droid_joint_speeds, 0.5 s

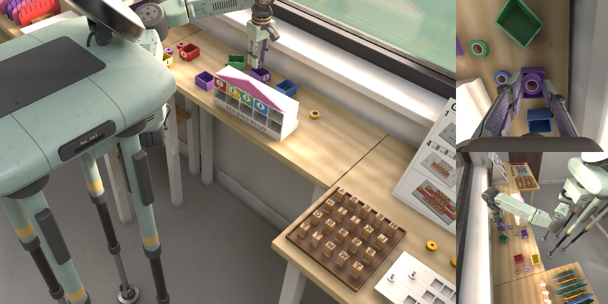R joints -52 110 83 85 70 99 62, 767 60 977, 0 0 -100, 99 -14 0, 34. Torso joints 612. Base. Camera -265 -789 1862, 51 48 -71, 70 -71 2

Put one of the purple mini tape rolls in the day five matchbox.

[0.04, 0.01, 0.01, 0.01, -0.01, -0.01, -0.10, 0.73, 0.000, 0.000, 0.000, 0.000]
